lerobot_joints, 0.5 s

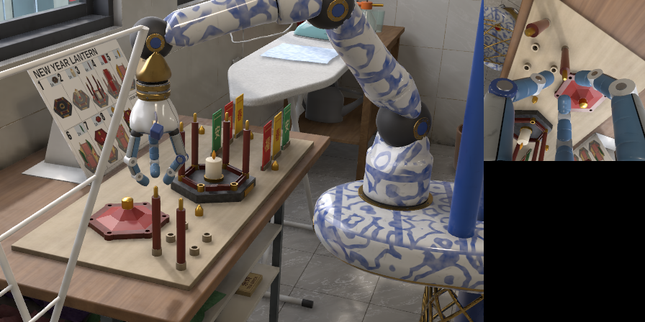R joints -42 35 -16 73 10 74 37, 515 283 176, -1 0 -100, 98 -20 -1, 30, tips 0 -23 146, 20 12 147, -20 11 147. Torso joints 465. Base. Camera 187 1442 671, 14 -92 -36, -99 -16 3
{"j1.pos": -42.0, "j2.pos": 34.7, "j3.pos": -16.4, "j4.pos": 72.8, "j5.pos": 9.7, "j6.pos": 74.5, "j7.pos": 37.2, "grip.pos": 21, "thumb_x.pos": 0.0, "thumb_y.pos": -23.0, "thumb_z.pos": 146.4, "index_x.pos": 19.9, "index_y.pos": 11.7, "index_z.pos": 146.5, "middle_x.pos": -20.0, "middle_y.pos": 11.5, "middle_z.pos": 146.5, "t1.pos": 465.2, "forward.pos": 0.0, "left.pos": 0.0, "turn_left.pos": 0.0}

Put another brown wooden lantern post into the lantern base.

{"j1.pos": -41.8, "j2.pos": 35.0, "j3.pos": -16.3, "j4.pos": 73.8, "j5.pos": 9.9, "j6.pos": 72.9, "j7.pos": 37.0, "grip.pos": 21, "thumb_x.pos": 0.0, "thumb_y.pos": -22.2, "thumb_z.pos": 146.2, "index_x.pos": 20.1, "index_y.pos": 11.9, "index_z.pos": 146.4, "middle_x.pos": -20.1, "middle_y.pos": 11.4, "middle_z.pos": 146.4, "t1.pos": 465.2, "forward.pos": 0.0, "left.pos": 0.0, "turn_left.pos": 0.0}
